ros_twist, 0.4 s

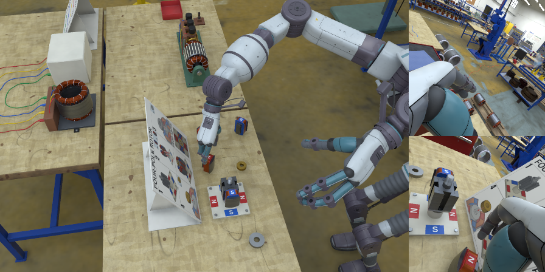R 833 -105 117, -1 -1 -100, 50 87 -1, 49, tips 21 10 153, 22 105 155, 9 55 93. L 667 324 577, 81 -27 -52, -30 -95 3, 119, tips 21 14 152, 30 -130 154, 6 -130 154. Base. Camera 941 793 1267, -6 -65 -76, -100 10 0

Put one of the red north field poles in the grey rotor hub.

right_twist: {linear: {x: 0.026, y: -0.030, z: 0.001}, angular: {x: 0.00, y: 0.00, z: 0.00}}
right_gripper: {position: 0.049}
right_thumb: {thumb_x: 0.000, thumb_y: 0.000, thumb_z: 0.000}
right_index: {index_x: 0.000, index_y: 0.000, index_z: 0.000}
right_middle: {middle_x: 0.000, middle_y: 0.000, middle_z: 0.000}
left_twist: {linear: {x: 0.000, y: 0.000, z: 0.000}, angular: {x: 0.00, y: 0.00, z: 0.00}}
left_gripper: {position: 0.119}
left_thumb: {thumb_x: 0.000, thumb_y: 0.000, thumb_z: 0.000}
left_index: {index_x: 0.000, index_y: 0.000, index_z: 0.000}
left_middle: {middle_x: 0.000, middle_y: 0.000, middle_z: 0.000}
cmd_vel: {linear: {x: -0.028, y: 0.029}, angular: {z: 0.000}}
